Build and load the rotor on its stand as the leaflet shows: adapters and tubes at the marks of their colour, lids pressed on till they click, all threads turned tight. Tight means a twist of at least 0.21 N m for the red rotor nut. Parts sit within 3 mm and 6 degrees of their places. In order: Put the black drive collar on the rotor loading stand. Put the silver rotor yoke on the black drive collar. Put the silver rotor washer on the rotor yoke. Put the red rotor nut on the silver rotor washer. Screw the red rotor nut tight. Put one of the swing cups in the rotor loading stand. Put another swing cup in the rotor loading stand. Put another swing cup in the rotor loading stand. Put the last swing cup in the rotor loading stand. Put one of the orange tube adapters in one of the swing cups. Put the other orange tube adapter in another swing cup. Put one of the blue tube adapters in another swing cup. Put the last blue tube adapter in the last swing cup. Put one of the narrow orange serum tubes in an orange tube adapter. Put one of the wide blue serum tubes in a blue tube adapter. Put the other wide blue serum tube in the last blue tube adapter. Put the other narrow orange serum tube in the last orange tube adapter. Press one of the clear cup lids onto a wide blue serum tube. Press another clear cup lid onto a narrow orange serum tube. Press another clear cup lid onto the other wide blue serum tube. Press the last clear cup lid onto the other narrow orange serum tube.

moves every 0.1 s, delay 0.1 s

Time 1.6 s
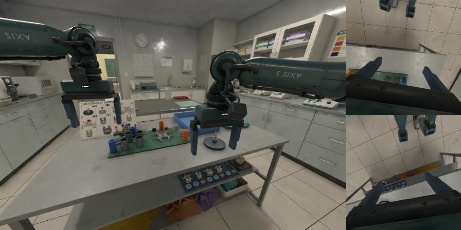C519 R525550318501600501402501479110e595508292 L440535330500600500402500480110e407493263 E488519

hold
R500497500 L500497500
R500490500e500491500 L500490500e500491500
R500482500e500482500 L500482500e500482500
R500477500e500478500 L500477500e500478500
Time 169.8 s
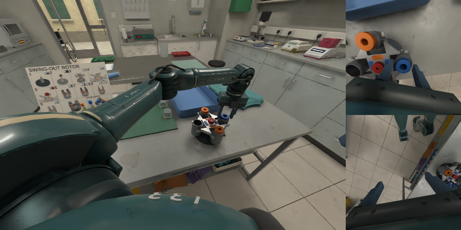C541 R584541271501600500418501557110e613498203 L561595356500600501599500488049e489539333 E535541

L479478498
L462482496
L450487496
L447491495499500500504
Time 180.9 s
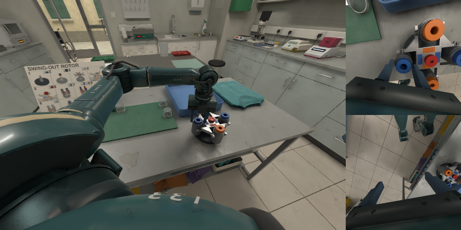C541 R584540271501600500418501557110e613497203 L526594346500600500599500488049e450539342 E535541

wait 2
L499489500
L496479501
L482475507500498500500
L467477513
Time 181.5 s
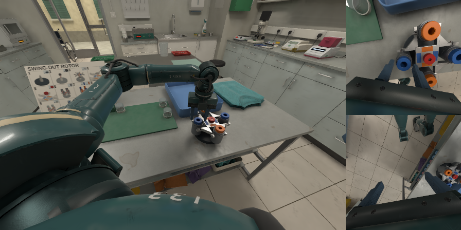C541 R584540271501600500418501557110e613497203 L526590347500600500599500488049e450537342 E535541

L456481517500497500500
L452487518499497501480
L449491520499497501500
L449493520500497500500e458497487
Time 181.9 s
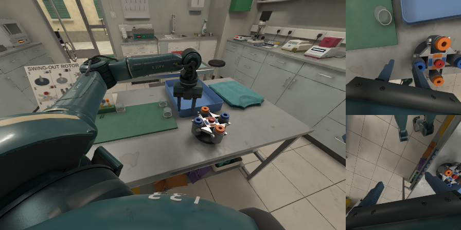C541 R584540271501600500418501557110e613497203 L511581352500600500600500491049e434535340 E535541

L449494519500497500500e460497485
L450495519500497501500
L449497519500497501500
L449498520500497500500
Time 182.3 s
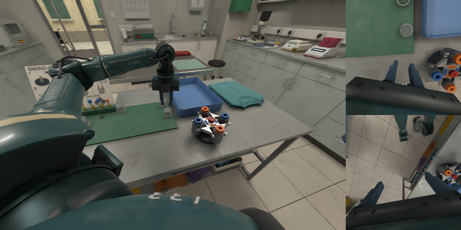C541 R584540271501600500418501557110e613497203 L486578362500600500600500496029e417535334 E535541

L449498519500497500500
L449498520500497501500
L449499520500497501500
L449500519500497501500
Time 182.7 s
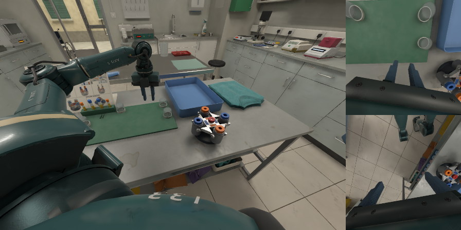C541 R584540271501600500418501557110e613497203 L467578369500600500600500500029e405536326 E535541

L449501519500497500500
L450501519500497500500
L449502520501497500500
L449503519501497501500
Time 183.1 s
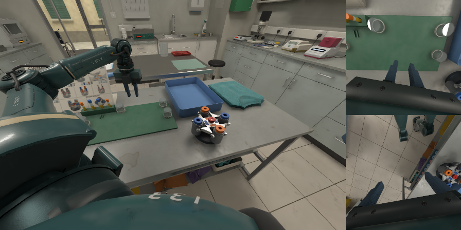C541 R584540271501600500418501557110e613497203 L442578378500600500600500505029e398537319 E535541

L449504519500497501500
L449504520500497500500
L450506520500497500500
L450508519
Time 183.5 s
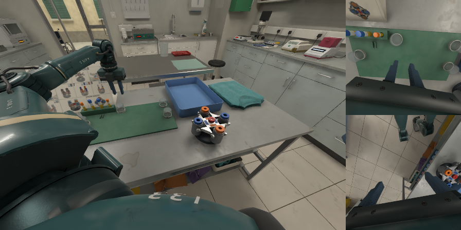C541 R584540271501600500418501557110e613497203 L420579387500600500600500509029e395537317 E535541

L453511518501498501500
L457515517501497501500
L473519511
L488520505
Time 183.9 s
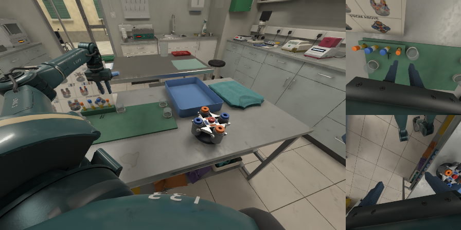C541 R584540271501600500418501557110e613497203 L402583393500600500599500512029e398538319 E535541

L497513502
hold
hold
hold
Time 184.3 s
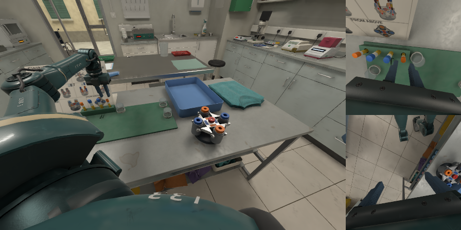C541 R584540271501600500418501557110e613497203 L396589396500600500599500513029e398539320 E535541

L500506501500499501500
L500512502
L500515502
L500516501
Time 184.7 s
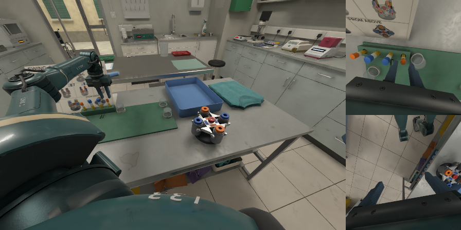C541 R584540271501600500418501557110e613497203 L396592396499600500599501514029e399539321 E535541

L500514500
L500511500
L500507500
L500504500
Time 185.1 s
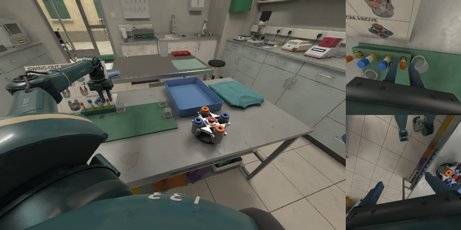C541 R584540271501600500418501557110e613497203 L396598396499600500599501514029e399540321 E535541

L500502500
hold
hold
L500500500500500500471
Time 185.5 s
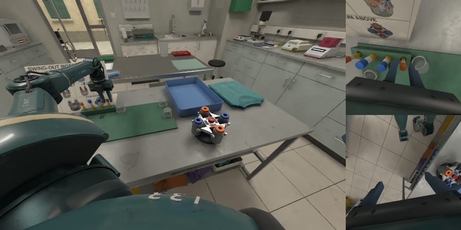C541 R584540271501600500418501557110e613497203 L396599396499600500599501514029e399541321 E535541

hold
hold
hold
hold
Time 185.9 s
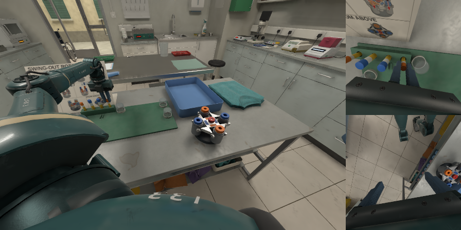C541 R584540271501600500418501557110e613497203 L396599396499600500599501514014e399541321 E535541

hold
L500490500
L501478500
L502464500
L504455499
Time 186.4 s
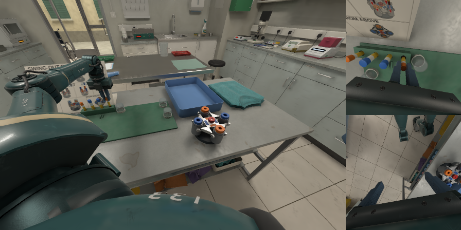C541 R584540271501600500418501557110e613497203 L396595396499600500599501514014e399540321 E535541

L514454497
L526457495
L537464493
L544472491
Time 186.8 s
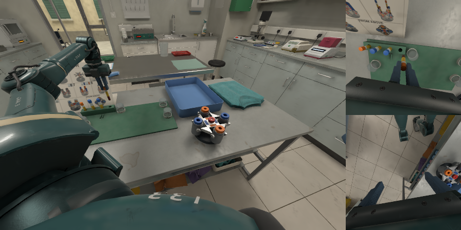C541 R584540271501600500418501557110e613497203 L402575395499600501599501514014e399537321 E535541

L548478491
L550481491499500499500
L551484490
L552487490
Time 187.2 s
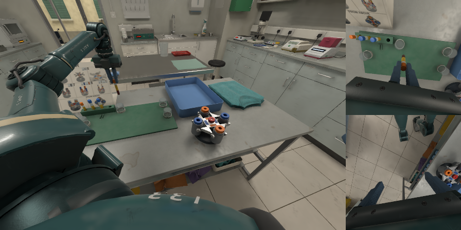C541 R584540271501600500418501557110e613497203 L422565391499600500599501514014e402535323 E535541

L552489490e515494511
L553491490e517493512
L553492490500500499500
L553493489
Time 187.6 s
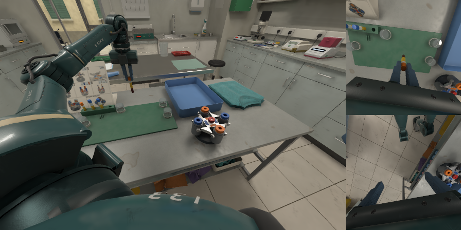C541 R584540271501600500418501557110e613497203 L445560387499600500599501514014e408533328 E535541

L553494489
L552496490e525489512
L554497490e527483511
L553496490500500499500e528484510
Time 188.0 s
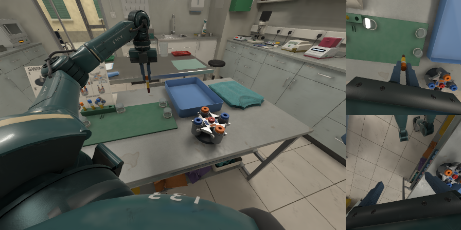C541 R584540271501600500418501557110e613497203 L468557382499600500599501514014e418531334 E535541

L552498490e530485509
L553499490e533488508
L553499490e537491508
L553500489
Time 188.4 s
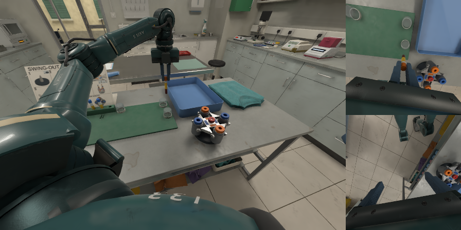C541 R584540271501600500418501557110e613497203 L491556378500600499599501514014e432524338 E535541

L553502489
L553504490499500499500
L553505490
L552507490
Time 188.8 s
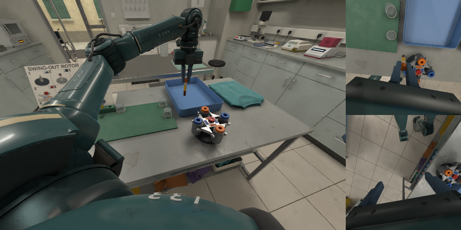C541 R584540271501600500418501557110e613497203 L511557374500600499599501514014e450522340 E535541

L550510490
L545514491
L529518494
L513520498
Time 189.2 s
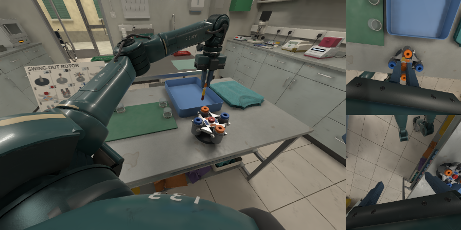C541 R584540271501600500418501557110e613497203 L535561369500600498599500514014e469523339 E535541

L503513500
hold
hold
hold
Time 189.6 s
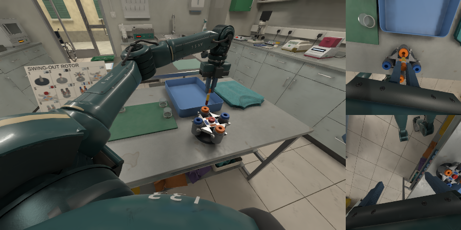C541 R584540271501600500418501557110e613497203 L539567368500600498599500514014e471525339 E535541

L500507501
L500516502
L500521501
L500521500
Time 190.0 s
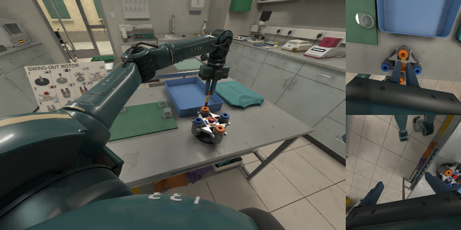C541 R584540271501600500418501557110e613497203 L539571369500600498599500514014e471527339 E535541

L500521500
L499522500
L500522500
L500522500
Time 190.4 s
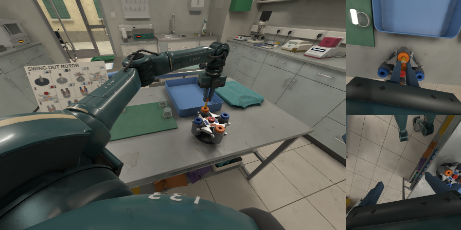C541 R584540271501600500418501557110e613497203 L539579369500600498599500514014e470531340 E535541

L500521500
L500517500
L500510500
hold
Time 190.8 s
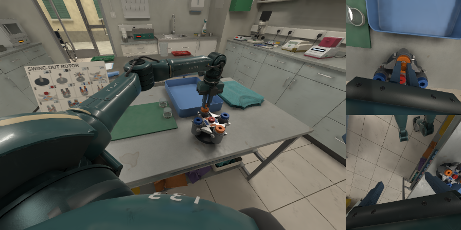C541 R584540271501600500418501557110e613497203 L539588369500600498599500514014e469535340 E535541

hold
hold
L500500500500500500511
hold
hold
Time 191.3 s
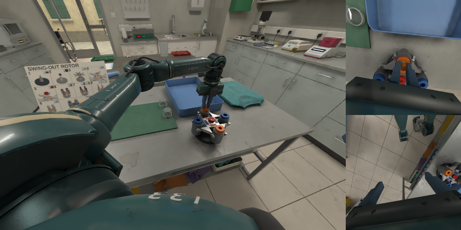C541 R584540271501600500418501557110e613497203 L539589369500600498599500514019e469536340 E535541

hold
hold
hold
L500490500
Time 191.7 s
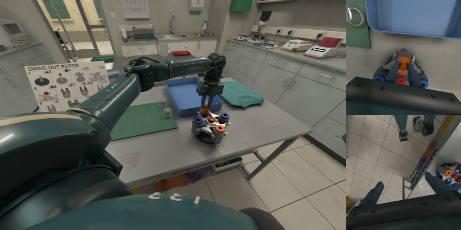C541 R584540271501600500418501557110e613497203 L539589369500600498599500514025e469536340 E535541

L497480500
L484475502
L468477505
L456483508
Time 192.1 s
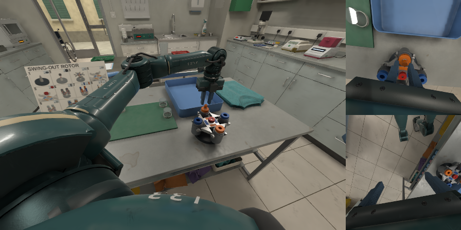C541 R584540271501600500418501557110e612497203 L536582369500600498599500514025e466533341 E535541

L451488508500500500508
L449492508
L448494509
L449496509e457497494
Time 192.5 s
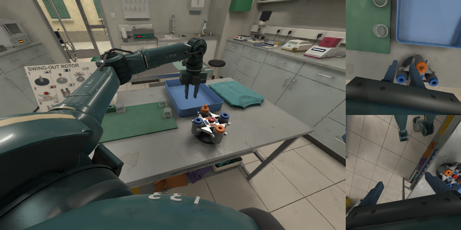C541 R584540271501600500418501557110e613497203 L518577372501600499599499514033e447531341 E535541

L448497508
L448497508
L448498509500500501500
L448498509
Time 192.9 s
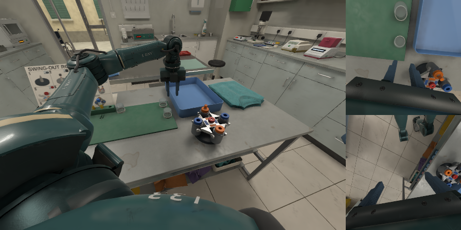C541 R584540271501600500418501557110e613498203 L496575375501600499599499514033e429531338 E535541

L448499508
L449500508
L448500509
L448501509
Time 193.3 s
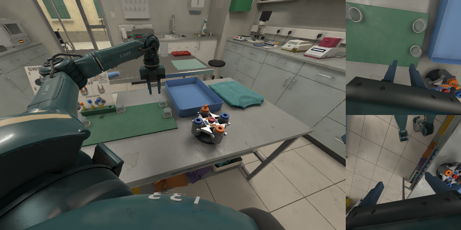C541 R584540271501600500418501557110e613498203 L470574380500600499599500514033e414533332 E535541

L447501508
L448502508
L448502509
L448502509501500501500
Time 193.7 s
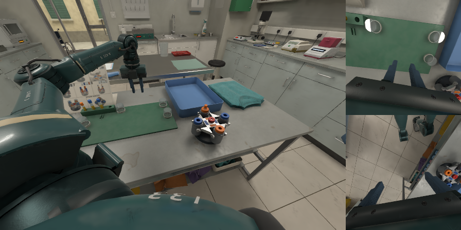C541 R584540271501600500418501557110e613498203 L448575383500600499599500514033e403535325 E535541

L448503508
L448504508
L448504508
L448505508
